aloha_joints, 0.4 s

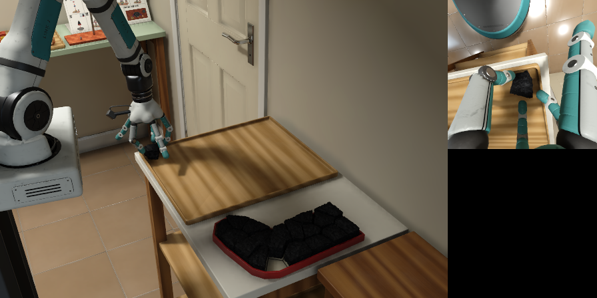R joints -43 27 127 -10 28 21, 368 264 49, 5 -7 -100, 85 53 0, 56, tips 0 -35 147, 109 -36 132, 21 29 146, -21 30 146, -109 -36 133. Torso joints 680. Base. Camera 217 -1089 849, 23 82 -52, 96 -29 -3
[-0.758, 0.465, 2.216, -0.179, 0.481, 0.358, 0.35, 0.000, -0.035, 0.147, 0.109, -0.036, 0.132, 0.021, 0.029, 0.146, -0.021, 0.030, 0.146, -0.109, -0.036, 0.133, 0.680, 0.000, 0.000, 0.000]

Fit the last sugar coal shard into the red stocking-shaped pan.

[-0.757, 0.484, 2.212, -0.187, 0.466, 0.367, 0.27, 0.000, -0.026, 0.147, 0.113, -0.037, 0.129, 0.017, 0.024, 0.146, -0.017, 0.025, 0.146, -0.113, -0.037, 0.129, 0.680, 0.000, 0.000, 0.000]
